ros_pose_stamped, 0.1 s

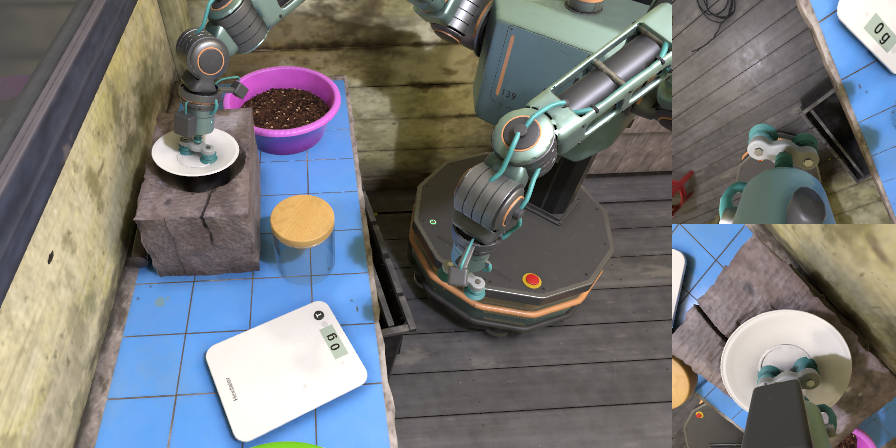R 722 -369 722, 34 4 -94, 25 -97 5, 0. L 604 121 678, 0 0 -100, 0 -100 0, 40. Camera 1067 275 1322, -50 -44 -75, -66 75 0
right_pose: {position: {x: 0.7217, y: -0.3694, z: 0.7224}, orientation: {x: 0.976, y: 0.131, z: 0.174, w: 0.004}}
right_gripper: {position: 0.0000}
left_pose: {position: {x: 0.6035, y: 0.1207, z: 0.6779}, orientation: {x: 1.000, y: 0.000, z: 0.000, w: 0.000}}
left_gripper: {position: 0.0400}

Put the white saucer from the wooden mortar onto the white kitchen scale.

right_pose: {position: {x: 0.7218, y: -0.3692, z: 0.7413}, orientation: {x: 0.975, y: 0.134, z: 0.177, w: 0.003}}
left_pose: {position: {x: 0.6035, y: 0.1203, z: 0.6781}, orientation: {x: 1.000, y: 0.000, z: 0.000, w: 0.000}}
